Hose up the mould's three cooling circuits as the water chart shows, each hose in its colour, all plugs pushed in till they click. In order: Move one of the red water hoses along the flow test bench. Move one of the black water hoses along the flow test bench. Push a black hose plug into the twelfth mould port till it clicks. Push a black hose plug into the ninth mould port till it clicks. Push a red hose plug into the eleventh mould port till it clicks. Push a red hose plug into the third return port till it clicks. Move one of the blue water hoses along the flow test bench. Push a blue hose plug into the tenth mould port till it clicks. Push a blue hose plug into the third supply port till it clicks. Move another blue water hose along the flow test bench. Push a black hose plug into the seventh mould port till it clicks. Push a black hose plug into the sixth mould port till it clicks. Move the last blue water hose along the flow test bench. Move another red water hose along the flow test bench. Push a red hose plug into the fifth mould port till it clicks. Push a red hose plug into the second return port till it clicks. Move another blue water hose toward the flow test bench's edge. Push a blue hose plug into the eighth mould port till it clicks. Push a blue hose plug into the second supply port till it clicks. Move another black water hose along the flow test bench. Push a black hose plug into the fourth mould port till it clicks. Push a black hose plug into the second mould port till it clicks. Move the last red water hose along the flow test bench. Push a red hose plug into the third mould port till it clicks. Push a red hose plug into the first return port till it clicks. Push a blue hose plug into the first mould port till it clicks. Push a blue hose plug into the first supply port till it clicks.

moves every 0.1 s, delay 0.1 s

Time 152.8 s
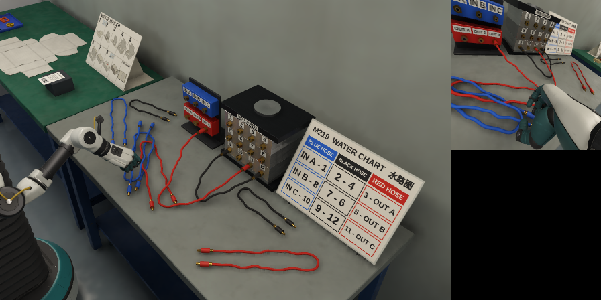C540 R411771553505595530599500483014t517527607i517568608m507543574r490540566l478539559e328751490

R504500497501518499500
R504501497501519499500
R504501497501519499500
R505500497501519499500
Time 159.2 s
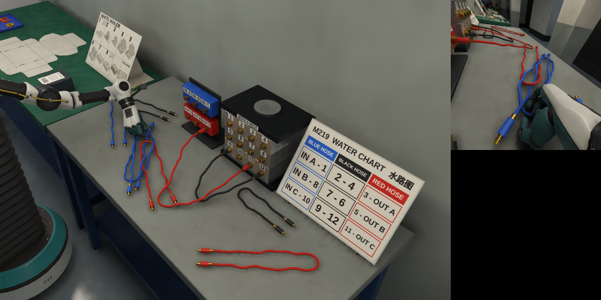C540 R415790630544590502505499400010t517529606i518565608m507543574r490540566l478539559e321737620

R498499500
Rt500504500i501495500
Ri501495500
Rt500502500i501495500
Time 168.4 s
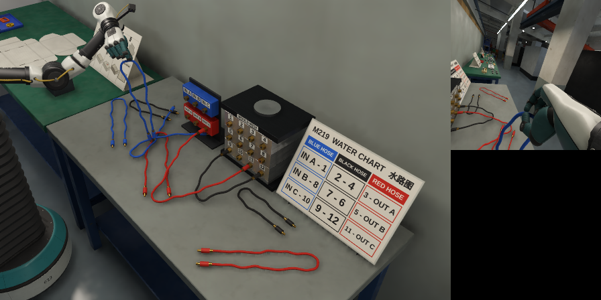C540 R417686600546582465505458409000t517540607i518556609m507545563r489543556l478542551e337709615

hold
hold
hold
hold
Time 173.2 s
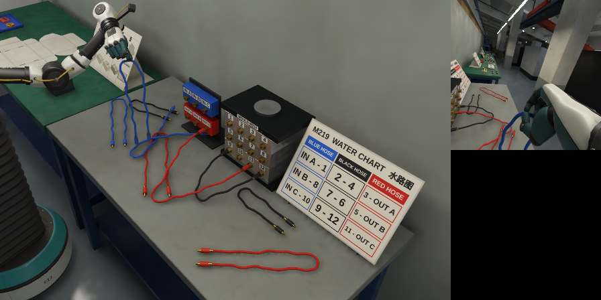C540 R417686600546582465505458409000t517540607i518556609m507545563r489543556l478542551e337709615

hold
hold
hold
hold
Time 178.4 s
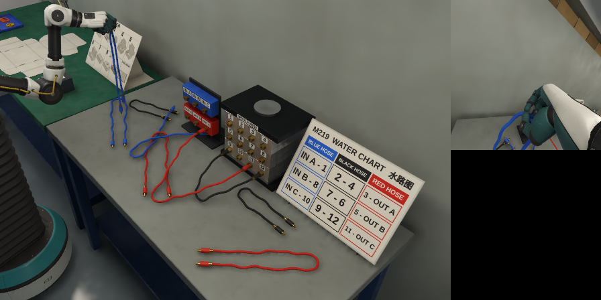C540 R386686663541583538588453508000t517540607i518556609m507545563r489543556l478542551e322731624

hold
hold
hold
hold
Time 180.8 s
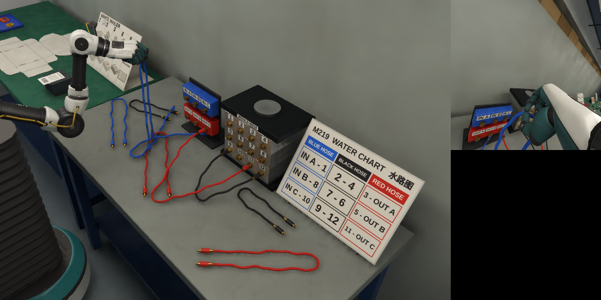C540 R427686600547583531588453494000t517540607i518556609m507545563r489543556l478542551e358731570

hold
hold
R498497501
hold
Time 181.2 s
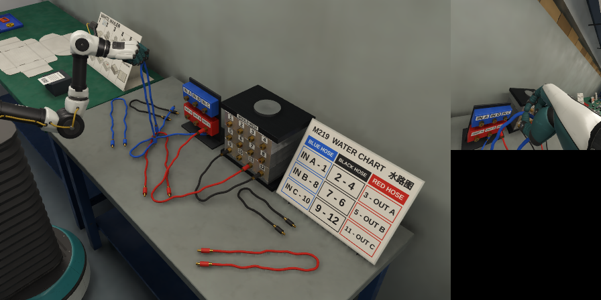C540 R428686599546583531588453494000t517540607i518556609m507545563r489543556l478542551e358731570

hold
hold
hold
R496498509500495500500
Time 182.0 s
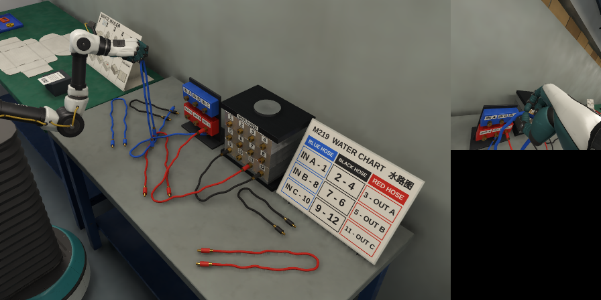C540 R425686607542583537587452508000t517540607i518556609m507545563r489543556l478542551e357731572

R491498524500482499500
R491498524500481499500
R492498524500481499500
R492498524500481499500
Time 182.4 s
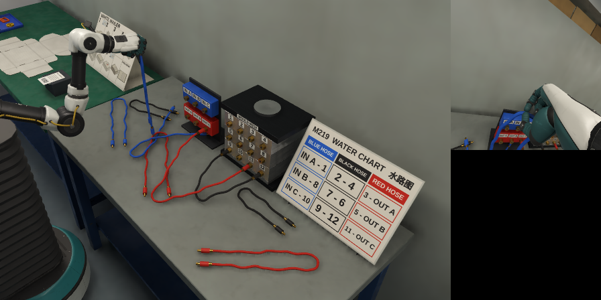C540 R422686618532583546581451532000t518540607i518556609m507545563r489543556l478542551e359730570

R492498524500481498500
R492497524500481498500
R492497524500481498500
R492497523500481499500
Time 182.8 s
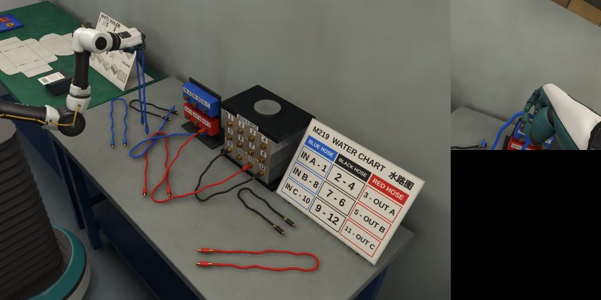C540 R419686628520583553569450553000t518540607i518556609m507545563r489543556l478542551e360727569

R492498523500481499500
R493498524500482499500
R492499525500482498500
R492498525501482498500
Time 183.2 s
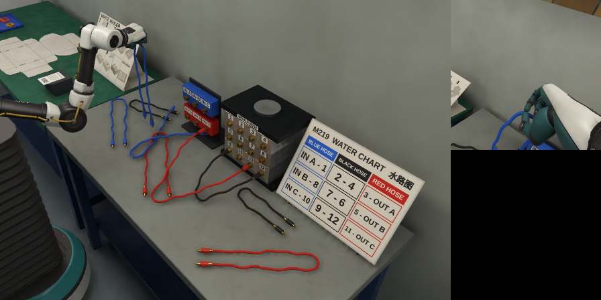C540 R416686639506583556551450570000t518540607i518556609m507545563r489543556l478542551e362723572

R492498525501481499500
R492498525501481499500
R491498525501482498500
R491498527501482498500
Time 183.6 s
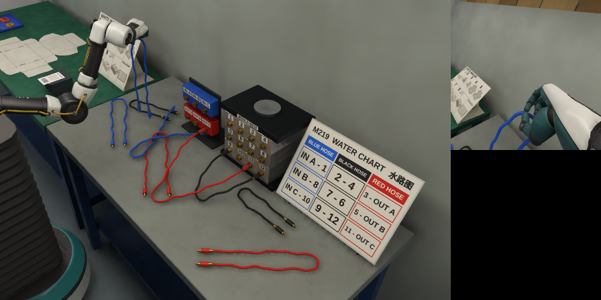C540 R413686649492582556529448580000t518540608i518556609m507545563r489543556l478542551e363715576

R491498528501482499500
R491499527501484499500
R491499524500487499500
R492499520500492499500
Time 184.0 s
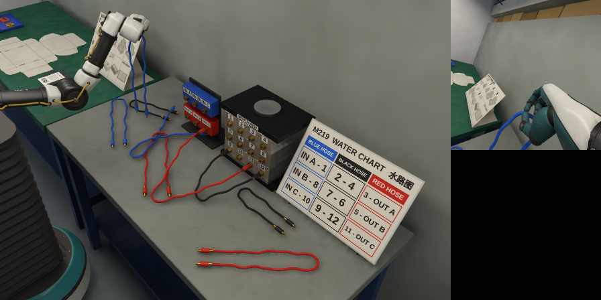C540 R409687661480582553508447584000t518540608i518556609m507545563r489543556l478542551e362704584

R493499516
R495500510500499500500
R496498505500499500500
R498498502
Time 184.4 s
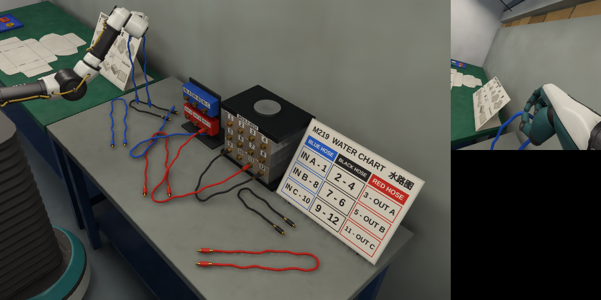C540 R408687667477582552503447585000t518540608i518556609m507545563r489543556l478542551e361700587

hold
hold
hold
hold
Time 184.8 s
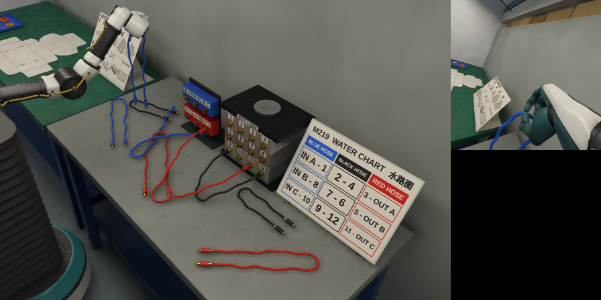C540 R408687667477582552503447585000t518540608i518556609m507545563r489543556l478542551e361700587

hold
R497498499
hold
hold
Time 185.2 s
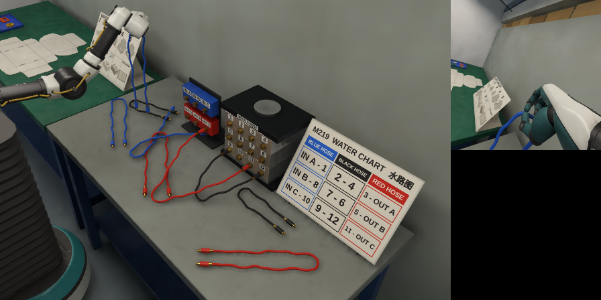C540 R407687667477582552503447585000t518540608i518556609m507545563r489543556l478542551e361701587

R498498499
hold
hold
R500511490
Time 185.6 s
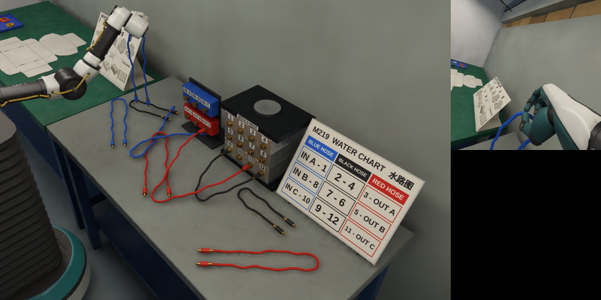C540 R407687667477582552503447585000t518540608i518556609m507545563r489543556l478542551e361701587

R502525480499500500500
R505534470498500500500
R505534465498500500500
R505532462497500500500
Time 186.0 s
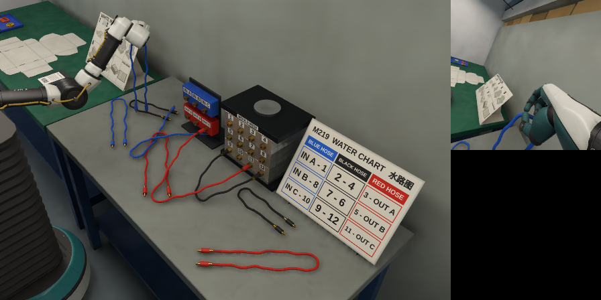C540 R409698658477583551503448586000t518540608i518556609m507545563r489543556l478542551e363714577

R505531459496500500500
R505526456496499500500
R504523454497499500500
R504520453497500500500
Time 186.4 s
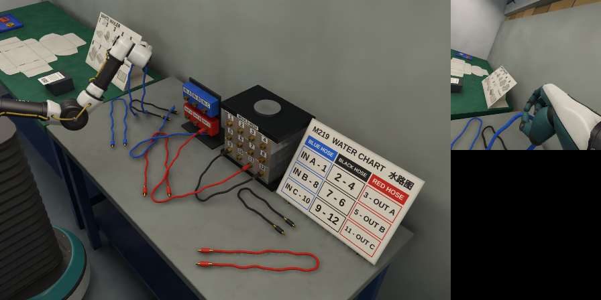C540 R412711640477586547503453588000t518540608i518556609m507545563r489543556l478542551e365724561

R505519452496500500500
R505519453495499501500
R504521454495499501500
R504524455494500500500
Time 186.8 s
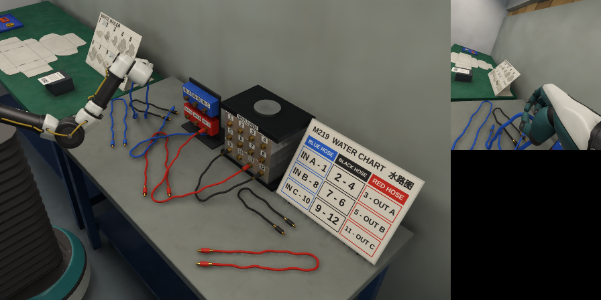C540 R414720619477588542503458591000t518540608i518556609m507545563r489543556l478542551e366727541

R504525456494500500500
R504527457494500500500
R504529457493500500500
R504530459493500500500
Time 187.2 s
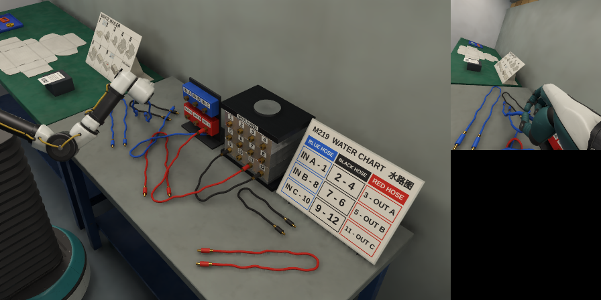C540 R417732600477591534503466594000t518540608i518556609m507545563r489543556l478542551e364726524

R504531461493500501500
R503534462493500501500
R503534462492499500500
R503534463492499500500
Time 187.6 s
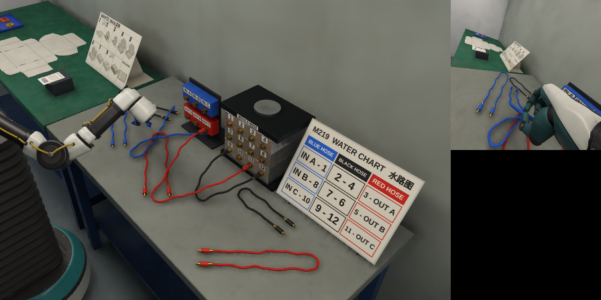C540 R419747584476594525503475597000t518540608i518556609m507545563r489543556l478542551e362725514

R503535464492500500500
R503538465491500500500
R503538467491500500500
R502539472491500500500
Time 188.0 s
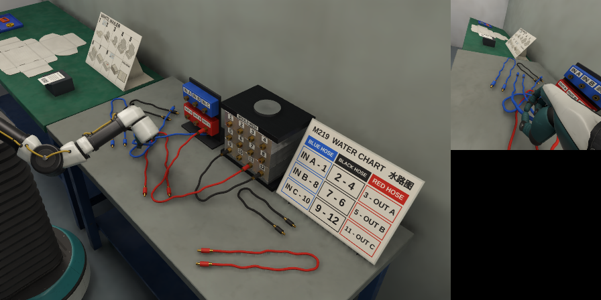C540 R421763568476596513503487599000t518540608i518556609m507545563r489543556l478542551e360726510

R501540477491500500500
R500537483493500500500
R500532489495500499500
R500525493497500499500
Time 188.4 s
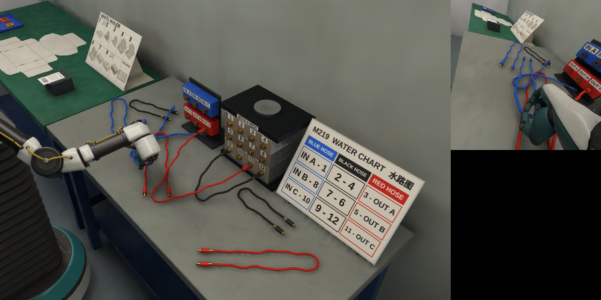C540 R421779559475597503503497600000t518540608i518556609m507545563r489543556l478542551e358731514

R499518497
R498509499
hold
hold
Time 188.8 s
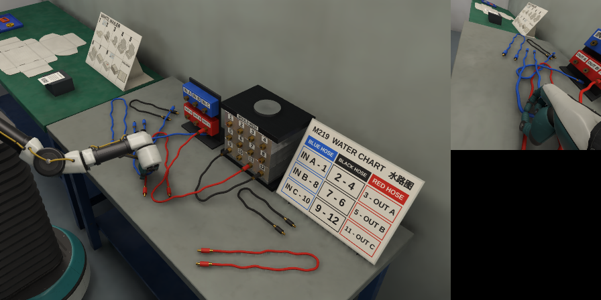C540 R422787557476597502503499600000t518540608i518556609m507545563r489543556l478542551e358733516

R498497500499500500500
hold
hold
hold
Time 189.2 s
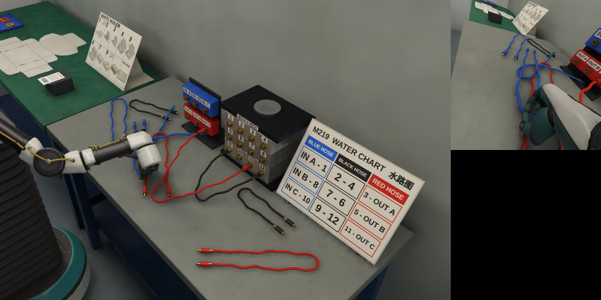C540 R422786557475597501503500600000t518540608i518556609m507545563r489543556l478542551e358733516

hold
R499498500
hold
R499498501
hold
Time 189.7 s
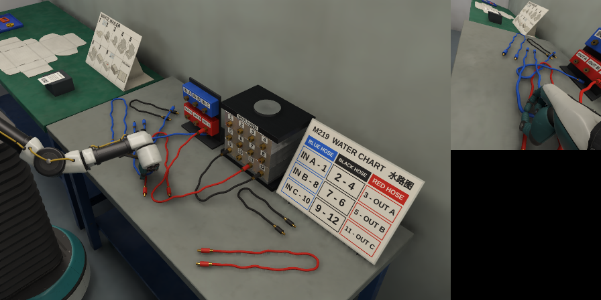C540 R422786557476597501503500600000t518540608i518556609m507545563r489543556l478542551e358733516

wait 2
Rt502517488i504484488m500500501r500500501
Rt500504496i501497495m500499505r500499502l501498502
Rt499486499i499513498m499499509r500499505l500499505
Rt499482500i498518499m499501508r500498505l500499505
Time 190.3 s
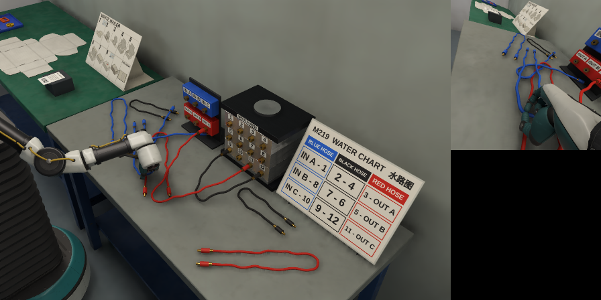C540 R422786557475597501503500600000t518540607i518557608m507544566r490542558l478540552e358733517

Rt499480501i498517501m500500507
Rt499489501i499508500r500500502
Rt500496499m500499502r500500502l501500502
Rt500499499
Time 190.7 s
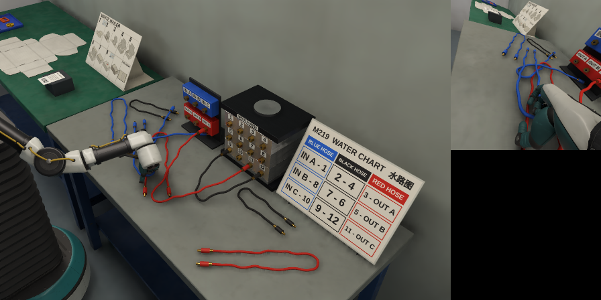C540 R422786557476597501503500600025t517519607i516575607m506544575r490541563l478540557e358733517

Rr500500502
Rr500500502l500500501
R498499500
hold
Rr500499501l501499501
R499499500
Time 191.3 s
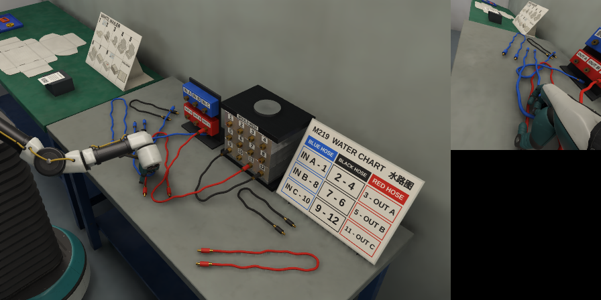C540 R422787557476597501503500600025t517519606i516575607m506544575r490541565l478540559e358733517

R499498500
R498495500
R498491500
R498488500
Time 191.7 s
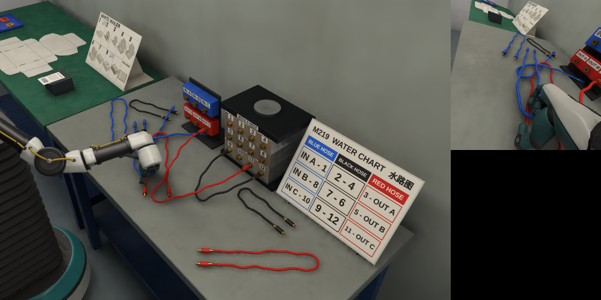C540 R422786557475597501503500600025t517519606i516575607m506544575r490540566l479539560e358732516

R498484500
R498479500
R498474500
R498472500
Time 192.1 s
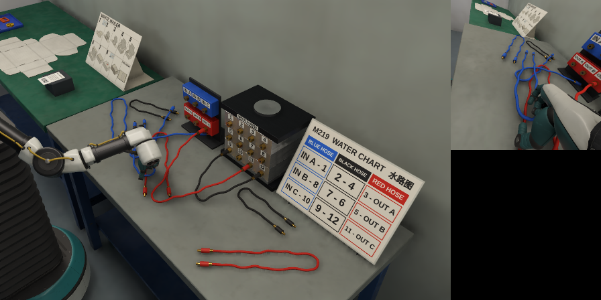C540 R422779557476597501503500600025t517519606i516575607m506544575r490540566l479539560e359730513

R498477500
hold
R498496500
hold
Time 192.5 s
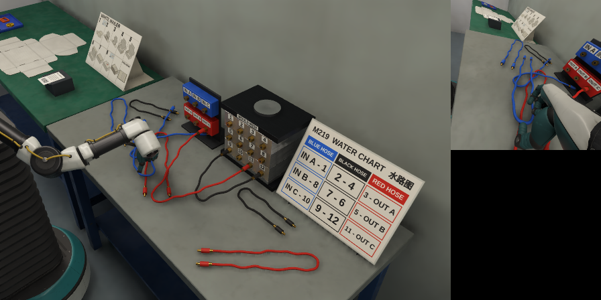C540 R422773557476597501503500600025t517519606i516575607m506544575r490540566l479539560e359728511

R499498500
R498494505t501510500i501490500
R497487514500502500500t500504499i501496499m500500499r500500499l500500499
R496486527500506500500t500502500i500497500r500501500l500501500
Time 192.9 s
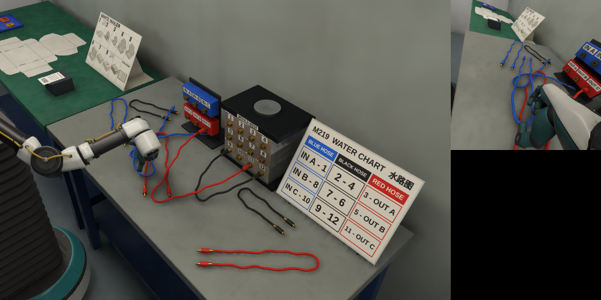C540 R422771560475597501504500600016t517525606i517569607m506544574r490540566l479539559e359728511

R495491539500511501500t500502500i500498500
R494497545501515502500t500504499i501491498m500500498r500500499l500500499
R494498547501517503500t500501500i500496500m500500501r500499500l500499500
R494498544501518503500t500503500m500500501
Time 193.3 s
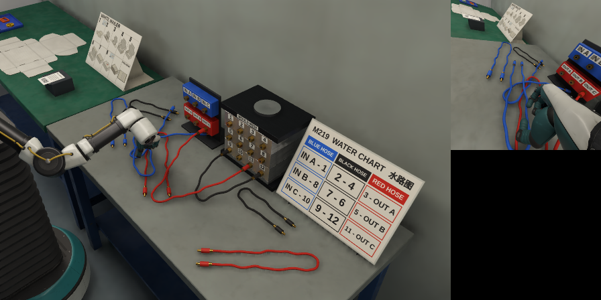C540 R420769577473596506523500597012t517527606i518564606m506543573r490540565l478539559e358734517

R495498542501518502500t500504499i500497499m500500501r500500499l501500500
R495499539501518502500t501502500i500500501r500500501l501500500
R494498538501518502500t501502499i501496499m500500499r500501500
R494498537501518502500t500499501i499502501m500500501r500500501
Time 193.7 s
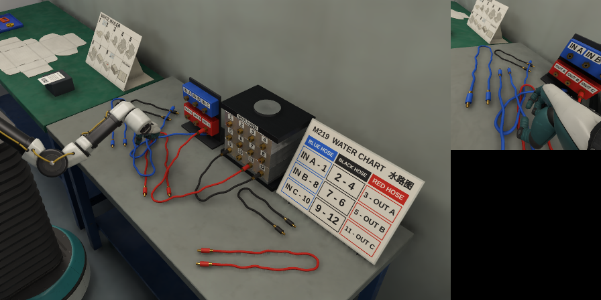C540 R418769595472595515548500588008t518530606i518563607m506543574r490540566l479539559e354742526

R494499537502517501500i500501501m500500501
R495499536502517501500
R495499535502518502500
R494498536502518502500
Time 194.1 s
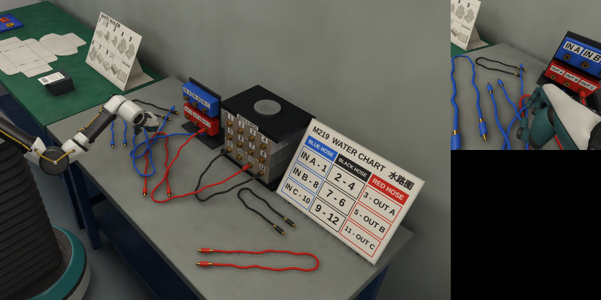C540 R417769610475594524569500572010t517529606i518564608m506543574r490540566l479539559e349749539

R494498538502517501500
R494499540502517501500
R493500540502518501500
R493501536501517501500
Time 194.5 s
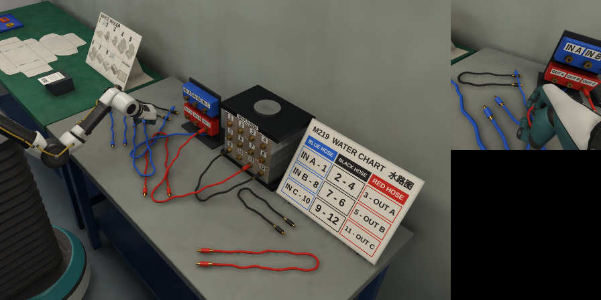C540 R415769627480592533585500552010t517529606i518564608m506543574r490540566l479539559e342754557

R495505528501514500500
R497510519501510500500
R498514509501506500500
R498512503
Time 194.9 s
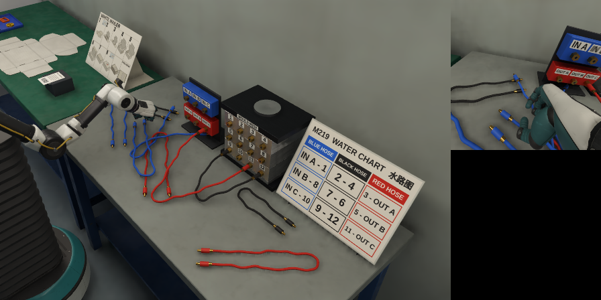C540 R415773636484591537592500539010t517529606i518564608m506543574r490540566l479539559e336755567

R498508501500501500500
R498503501
hold
hold
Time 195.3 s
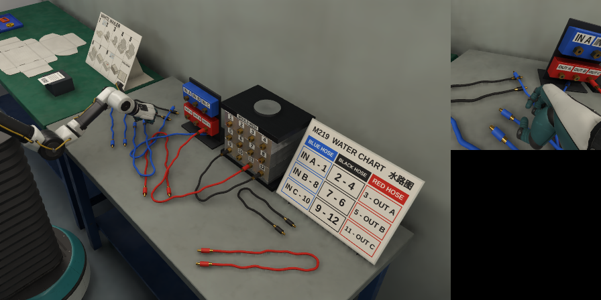C540 R414776637484591538593500538010t517529606i518564608m506543574r490540566l479539559e335755567

R499498500
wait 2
R494509507499501501500
R490520514499502503500
R490526516498502505500
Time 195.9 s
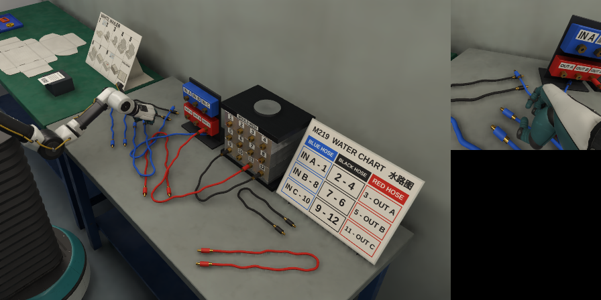C540 R413780639483591537593503537010t517529606i518564608m506543574r490540566l479539559e333755569

R494524512498502505500
R497519507498502504500
R498513502
R499505500
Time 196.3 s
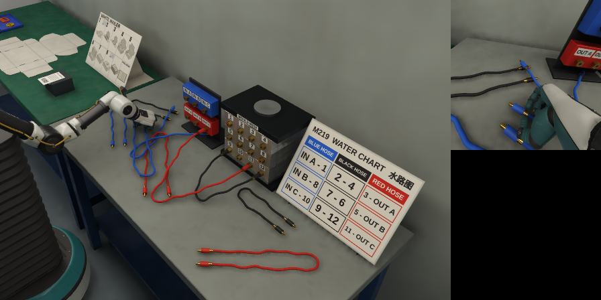C540 R411789643478591535594509534010t517529606i518564608m506543574r490540566l479539559e332754573

hold
hold
hold
hold
